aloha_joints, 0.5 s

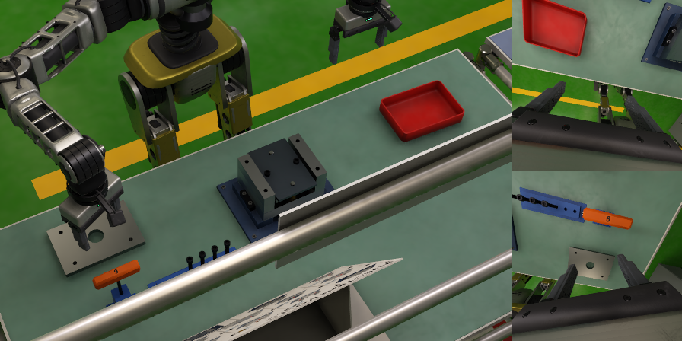R joints 107 64 -96 70 -85 102 -14, 473 -468 1119, -1 1 -100, 34 -94 -1, 74. L joints 125 56 -108 117 -68 91 -128, 370 221 1134, 0 0 -100, -11 -99 0, 110. Torso joints 475. Base. Camera 1295 -699 2374, -49 35 -80, 56 83 2
[2.176, 0.973, -1.887, 2.047, -1.190, 1.592, -2.230, 1.00, 1.873, 1.118, -1.682, 1.228, -1.489, 1.775, -0.236, 0.67, 0.475, 0.000, 0.000, 0.000]

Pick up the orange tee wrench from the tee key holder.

[2.176, 0.974, -1.887, 2.047, -1.189, 1.592, -2.232, 1.00, 1.794, 0.854, -1.684, 0.766, -1.506, 1.721, 0.001, 1.00, 0.475, 0.000, 0.000, 0.000]
